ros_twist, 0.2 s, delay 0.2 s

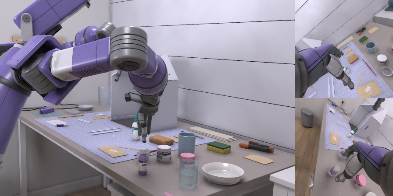R 437 -211 151, 0 0 -100, 50 87 0, 79, tips 15 0 124, 21 93 126, 4 94 125, -12 94 122. L 540 47 335, 0 0 -100, -100 0 0, 96, tips 15 12 123, 21 -106 124, 4 -106 125, -13 -107 122. Camera -282 -1177 482, 60 79 -16, 80 -60 3

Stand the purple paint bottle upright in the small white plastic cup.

right_twist: {linear: {x: 0.000, y: 0.000, z: -0.008}, angular: {x: 0.00, y: 0.00, z: 0.00}}
right_gripper: {position: 0.046}
right_thumb: {thumb_x: 0.005, thumb_y: 0.072, thumb_z: -0.005}
right_index: {index_x: 0.000, index_y: -0.030, index_z: 0.000}
right_middle: {middle_x: 0.000, middle_y: 0.002, middle_z: 0.000}
right_ring: {ring_x: 0.000, ring_y: -0.004, ring_z: 0.000}
left_twist: {linear: {x: 0.000, y: 0.000, z: 0.000}, angular: {x: 0.00, y: 0.00, z: 0.00}}
left_gripper: {position: 0.096}
left_thumb: {thumb_x: 0.000, thumb_y: 0.000, thumb_z: 0.000}
left_index: {index_x: 0.000, index_y: 0.000, index_z: 0.000}
left_middle: {middle_x: 0.000, middle_y: 0.000, middle_z: 0.000}
left_ring: {ring_x: 0.000, ring_y: 0.000, ring_z: 0.000}
